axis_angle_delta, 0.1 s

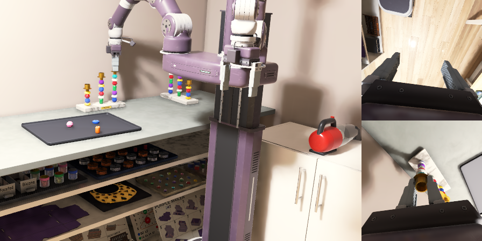R 23 -677 201, 0 1 -100, 47 89 1, 26. L 324 364 309, 0 0 -100, 0 100 0, 94. Base. Camera 1281 1111 534, -67 -69 -26, -72 69 5

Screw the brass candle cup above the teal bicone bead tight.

right position: 0.0 -0.1 0.0; rotation: 0.00 0.01 -1.00 24.6; gripper: 0.0
left position: 0.0 0.0 0.0
base: 0.0 0.0 0.0
